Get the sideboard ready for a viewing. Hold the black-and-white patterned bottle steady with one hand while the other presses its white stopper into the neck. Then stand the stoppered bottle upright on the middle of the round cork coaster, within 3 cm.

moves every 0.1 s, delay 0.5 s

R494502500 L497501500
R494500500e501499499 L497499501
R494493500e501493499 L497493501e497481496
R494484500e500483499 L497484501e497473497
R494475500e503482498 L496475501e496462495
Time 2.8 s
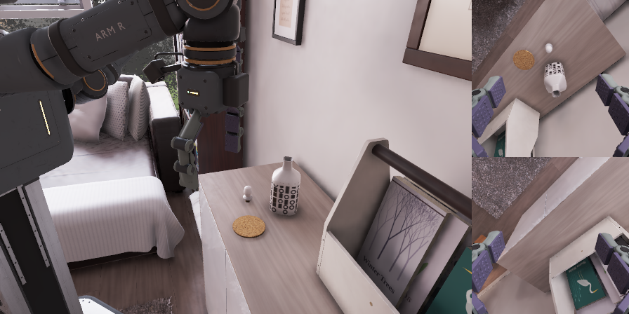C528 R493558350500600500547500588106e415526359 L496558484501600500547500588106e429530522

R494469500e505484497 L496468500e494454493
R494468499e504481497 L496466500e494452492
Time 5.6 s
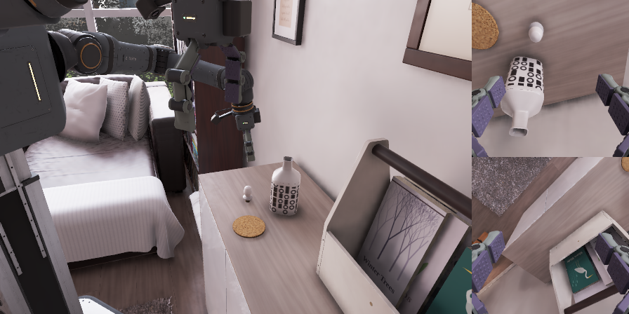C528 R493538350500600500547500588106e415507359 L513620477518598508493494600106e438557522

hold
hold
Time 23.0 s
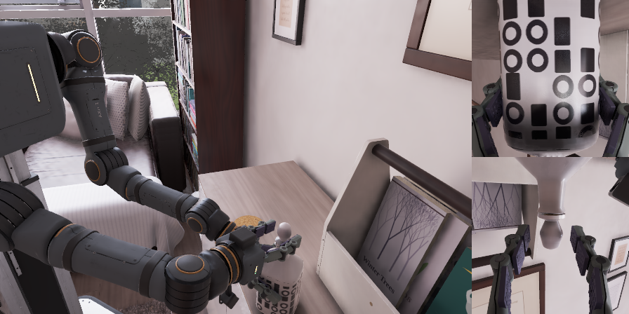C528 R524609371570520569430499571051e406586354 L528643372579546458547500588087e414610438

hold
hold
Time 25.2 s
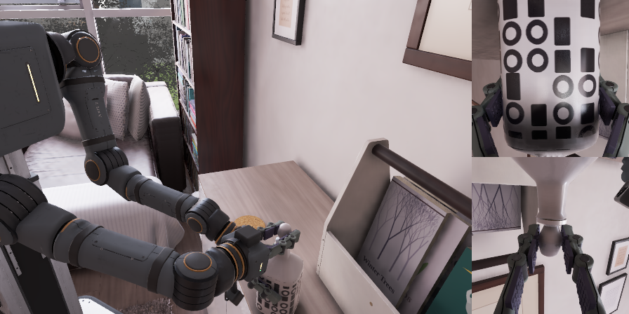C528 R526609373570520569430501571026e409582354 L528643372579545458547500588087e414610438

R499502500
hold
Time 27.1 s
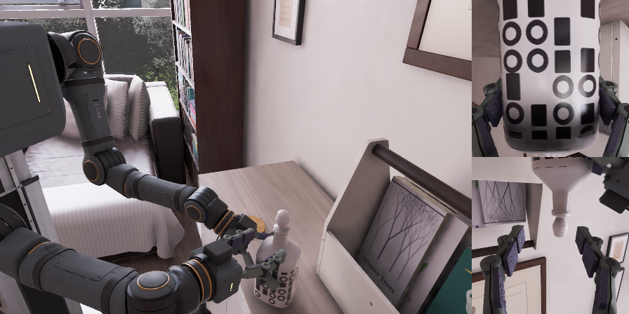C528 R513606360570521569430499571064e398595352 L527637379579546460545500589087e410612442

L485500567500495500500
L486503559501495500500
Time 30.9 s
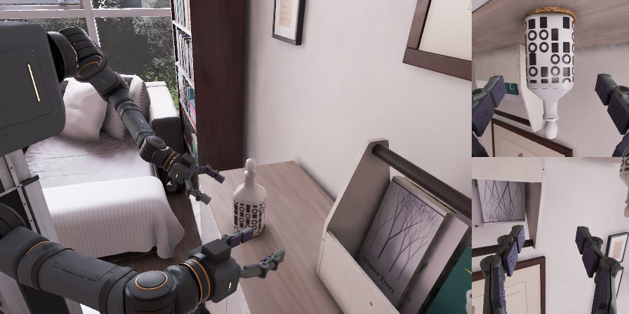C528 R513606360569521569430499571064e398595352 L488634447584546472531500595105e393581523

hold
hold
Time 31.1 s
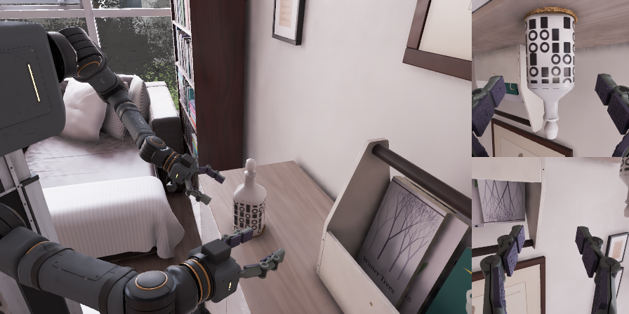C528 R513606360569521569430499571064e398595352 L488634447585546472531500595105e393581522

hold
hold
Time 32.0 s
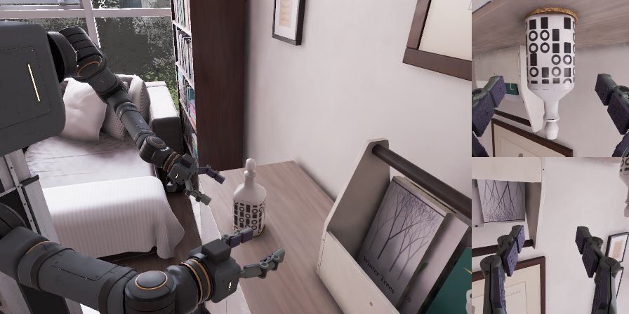C528 R513606360569521569430499571064e398595352 L488634447584546472531500595105e393581522

done
